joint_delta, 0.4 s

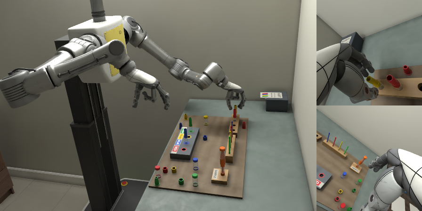R joints -17 87 31 133 -104 73 -142, 408 -387 325, 0 0 -100, 100 0 0, 104, tips 9 -10 133, 26 112 135, 7 113 135, -11 43 71. L joints 41 18 -49 89 6 -97 82, 689 98 94, 0 0 -100, -87 -48 0, 34, tips 15 -26 134, 26 -76 135, 7 -76 136, -11 -43 71. Torso joints 850. Camera 770 -1354 793, -29 86 -42, 95 28 -10

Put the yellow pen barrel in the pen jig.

Rt500500500i500500500r499500501 L483493487466484542511486t501494500i500508500m500508500r500500500
